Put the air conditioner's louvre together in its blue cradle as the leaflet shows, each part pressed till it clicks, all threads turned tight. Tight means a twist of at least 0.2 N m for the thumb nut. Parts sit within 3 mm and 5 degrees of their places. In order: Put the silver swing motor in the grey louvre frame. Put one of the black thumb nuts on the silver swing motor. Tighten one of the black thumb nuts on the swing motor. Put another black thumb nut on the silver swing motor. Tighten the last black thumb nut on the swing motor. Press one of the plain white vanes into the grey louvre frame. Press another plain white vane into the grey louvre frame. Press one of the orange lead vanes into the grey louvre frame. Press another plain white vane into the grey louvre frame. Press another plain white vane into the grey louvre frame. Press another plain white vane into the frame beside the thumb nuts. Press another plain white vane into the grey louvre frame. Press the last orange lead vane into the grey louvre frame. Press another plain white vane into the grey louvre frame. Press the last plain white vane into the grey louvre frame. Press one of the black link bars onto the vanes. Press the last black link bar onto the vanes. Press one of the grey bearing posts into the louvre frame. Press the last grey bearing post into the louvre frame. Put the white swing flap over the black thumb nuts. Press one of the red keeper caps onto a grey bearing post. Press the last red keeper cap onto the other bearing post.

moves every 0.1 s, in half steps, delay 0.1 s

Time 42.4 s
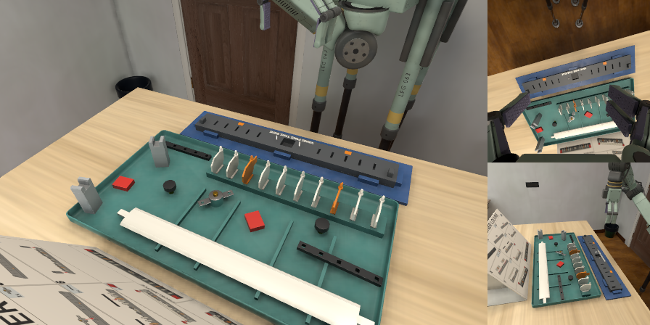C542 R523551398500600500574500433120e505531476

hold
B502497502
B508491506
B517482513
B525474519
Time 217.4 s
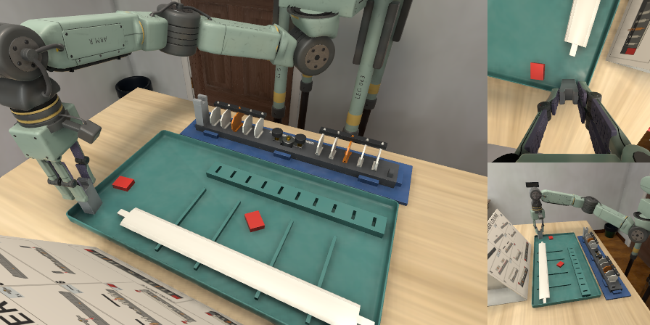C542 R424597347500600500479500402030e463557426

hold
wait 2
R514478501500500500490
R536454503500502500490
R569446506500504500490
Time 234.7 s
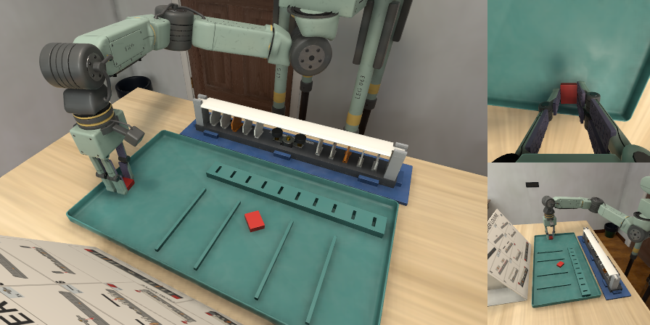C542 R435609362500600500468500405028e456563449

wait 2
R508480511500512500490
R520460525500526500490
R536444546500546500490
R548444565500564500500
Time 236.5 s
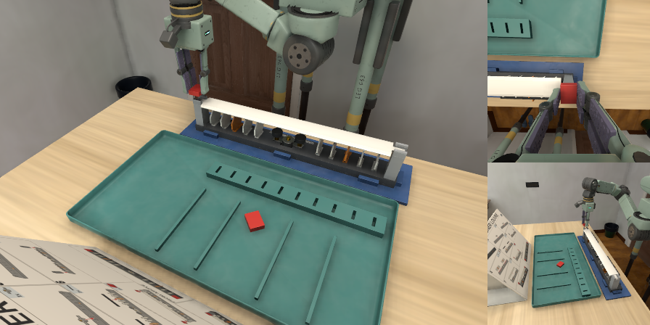C542 R473583412500600500411500545027e473546499

R500512500
hold
hold
hold
hold
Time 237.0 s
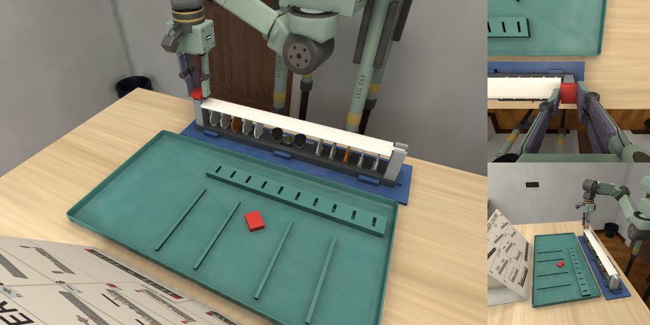C542 R473585412500600500411500546027e473546500

R496504502495500487500
R493506504489500476500
R495508503491500480500
R500506500
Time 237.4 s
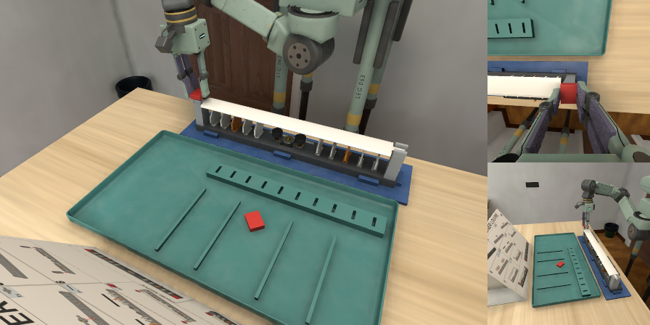C542 R472586412512599495412513545027e472552502

R507504496501500502500
R507504496504500507500
R505504497508498514500
R504506498510500519500
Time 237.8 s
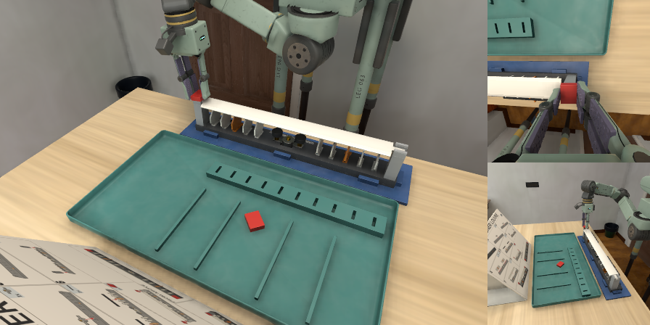C542 R473586412506600498411507545027e472550501

R504504498508500514500
R502502499
hold
hold
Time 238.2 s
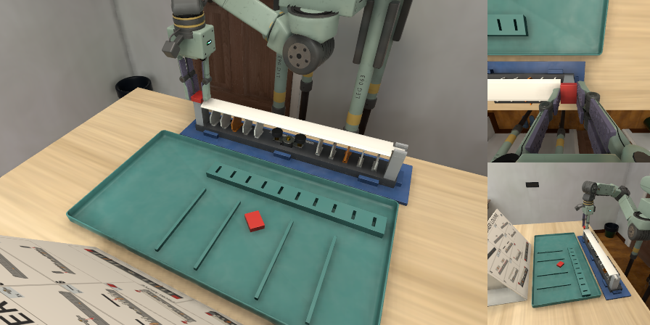C542 R473587412500600501411500546027e472547499

R498502501
hold
R498508501
R498514501
R498520501
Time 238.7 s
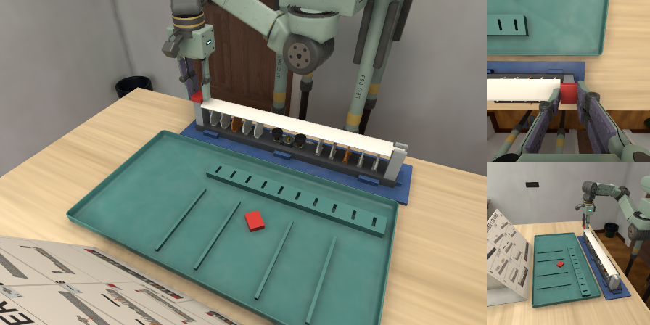C542 R473587412500600500411500545027e472547499

R498524501
R498526501
R498522501
R500516500
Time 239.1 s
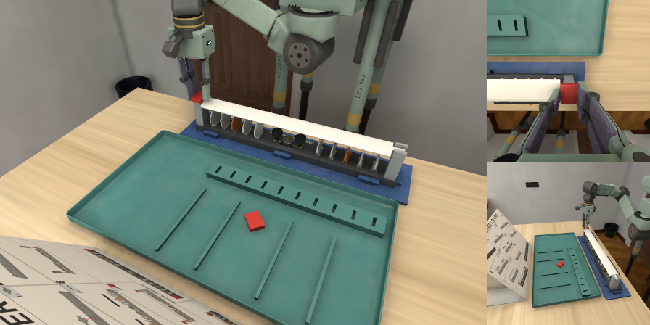C542 R473587412500600500411500545027e472547500

R500506500
R500502500
R500498500
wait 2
R500498500500500500510
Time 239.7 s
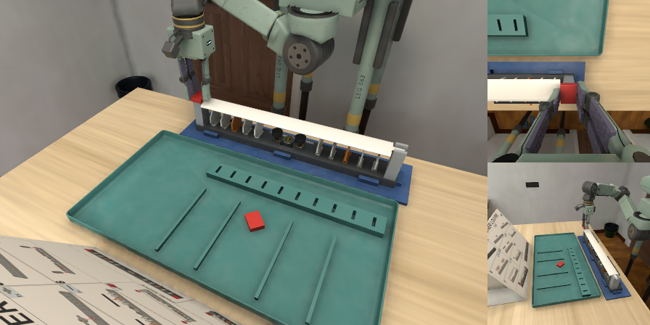C542 R473587412500600501411500546027e472547499

R500498500500500500509
hold
hold
R500500500
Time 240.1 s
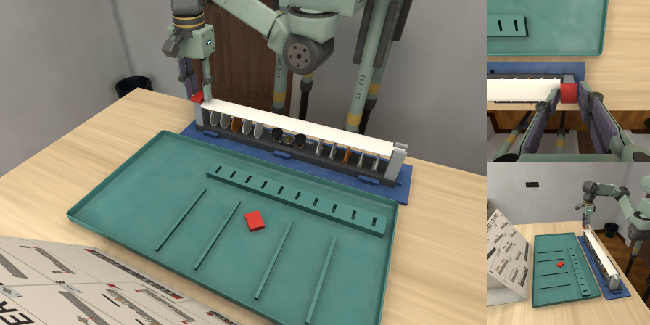C542 R473587412500600500411500546036e473547499

hold
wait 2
R503488496500498500500
R506476490
R513476470500492500500
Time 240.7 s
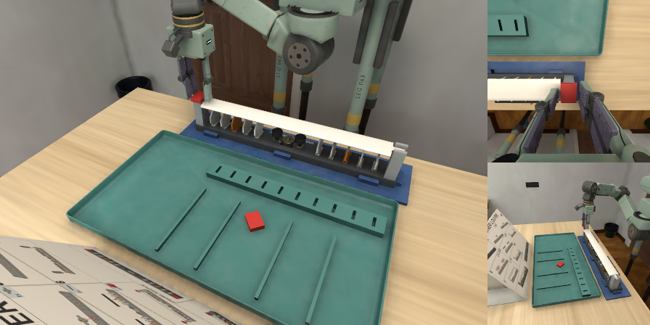C542 R473586412500600501411500545036e472547499

R521486446500484500500
R530498420500478500500
R537508403500472500503
R542518396500470500500
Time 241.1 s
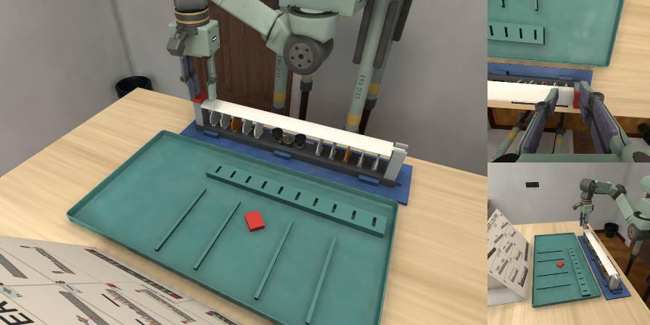C542 R478583398500600501406500534036e467542482

R542524396498470501500
R543528393498470501500
R541532394498470501500e474534380
R543538393498468501500e478546375
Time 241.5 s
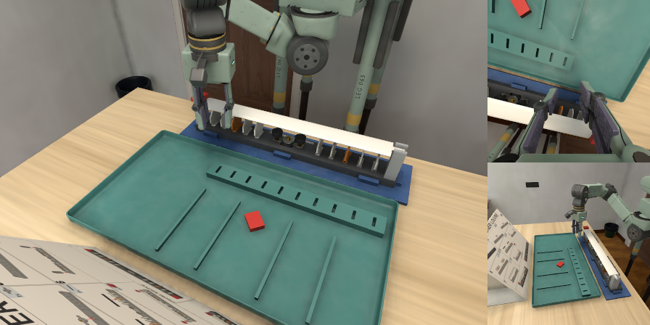C542 R486587379500600501401500515039e464541465

R543542393497468499500
R543540393497470499503
R541540394497470499500
R539542400498472501500
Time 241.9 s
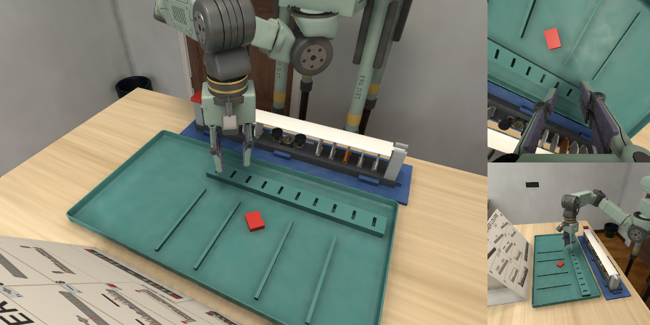C542 R496596354500600501401500490040e463549434

R536542410498474501500
R528538433498480501500
R515534456497488499500
R505520479
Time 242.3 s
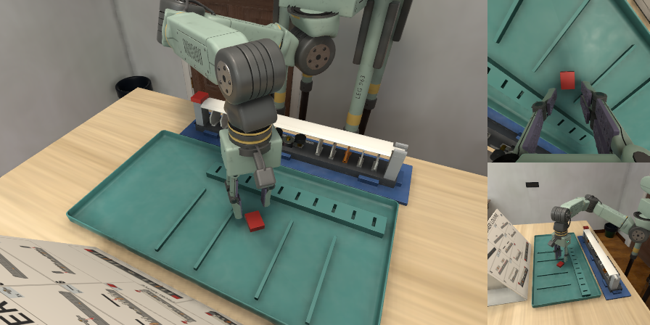C542 R503604338500600501404500473042e467554419

R501508493498498501500
hold
hold
hold
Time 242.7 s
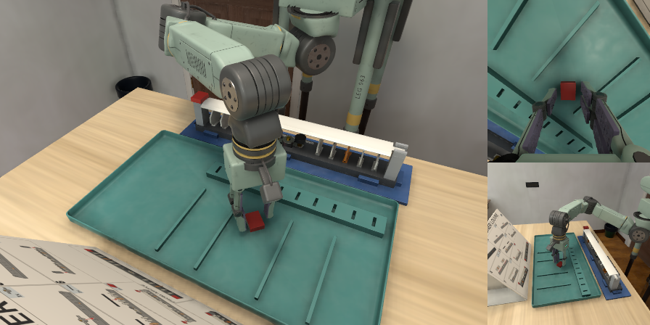C542 R503606336500600500404500472042e467554418

R501514502
R502526504499500498484
R500522504
hold
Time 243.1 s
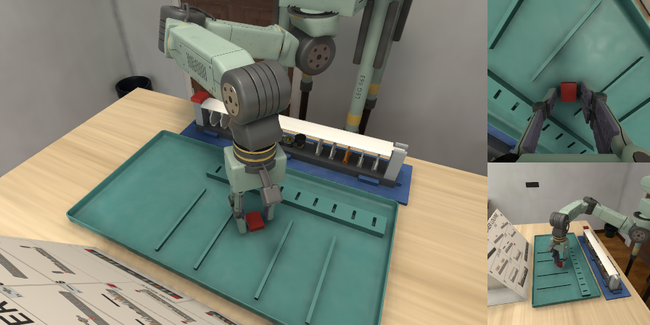C542 R503609336500600500404500472040e466556419

hold
hold
hold
hold
hold
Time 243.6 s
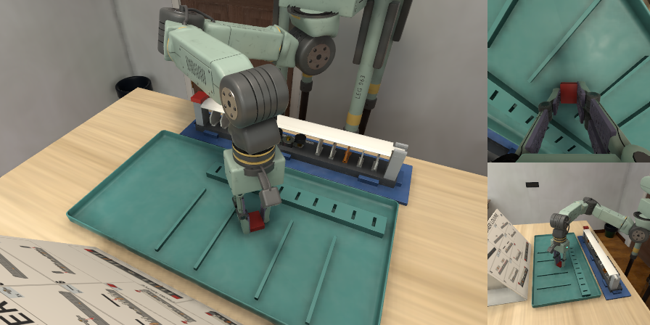C542 R503610337500600500404500472028e466556419

R514480504500504500490
R530460509500508500490
R558448519501516502490
R578450526501524502500
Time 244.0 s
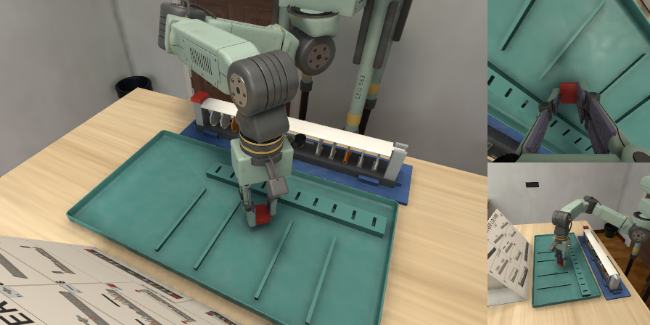C542 R507604338500600500403500476028e467554419

R594452531500530500500
R603452535499532498500e523476479
R606454536501532497500e524488469
R603456535502532499500e530480468
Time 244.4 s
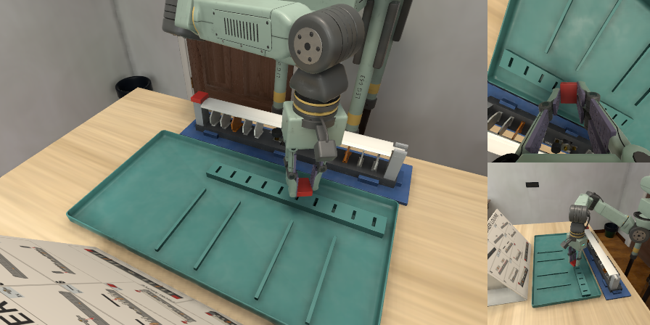C542 R531592346500600499400500501027e473545414

R603458535502532499500e535484459
R606460536500534500500e538486457
R608466535500534500500e544494447
R606472536502534499500e549488451
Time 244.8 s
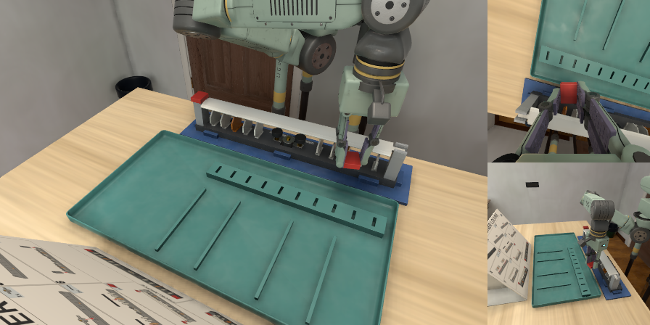C542 R553584354499600499403499525027e481542405

R598480534501530497500e548498449
R589488530499528498500e545494458
R567500523500522500500e536494469
R542510514500514500500e522506477
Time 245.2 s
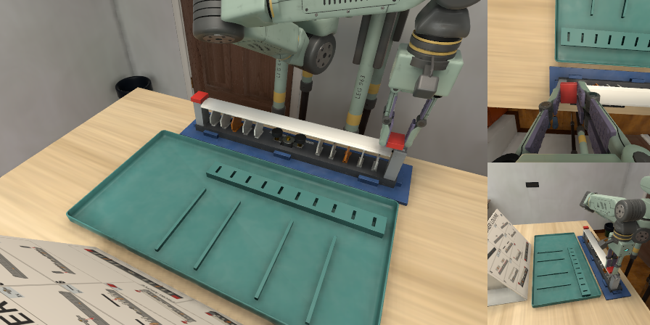C542 R571581360499600499410499543027e491540396

R519516506e505524479
R505518502e498528483
R500512500
hold
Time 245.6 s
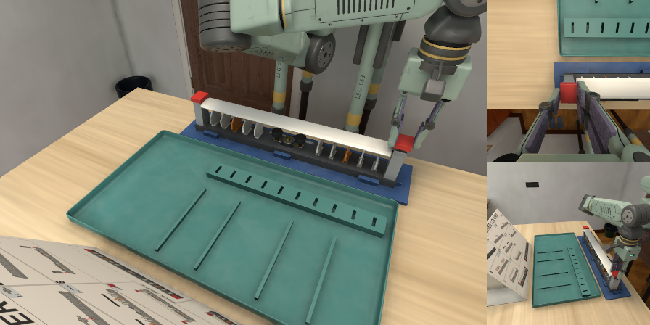C542 R574584361500600499411500545027e492543393

hold
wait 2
R504504498508500511500
R506508499514500522500
R506508499510500519500
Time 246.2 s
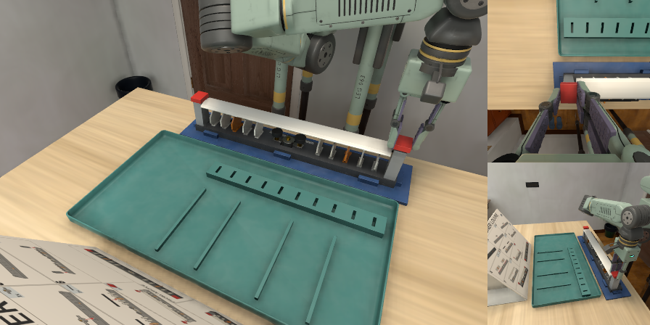C542 R574585360494600503411494545027e497542390

R498504501
R492502502
R493504504496500493500
R495506503492500486500
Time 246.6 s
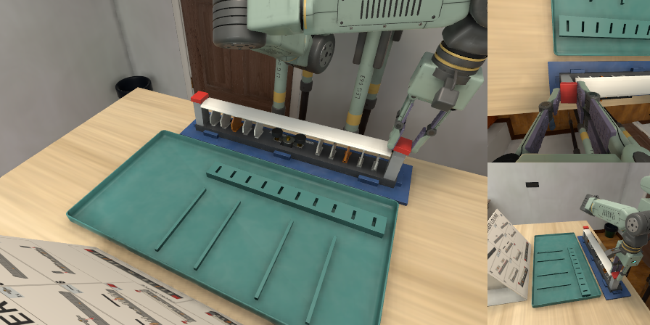C542 R574586361489599506412487545027e498541390

R495508503490500481500
R496506502492500486500
hold
hold
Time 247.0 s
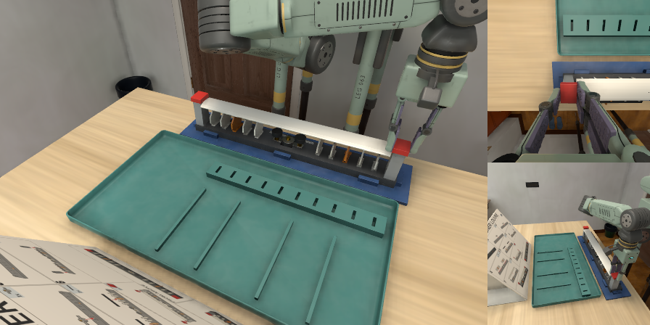C542 R573587361500600500411500546027e491545393

R502500499
R502502499
R502508499
R502514499499500498500
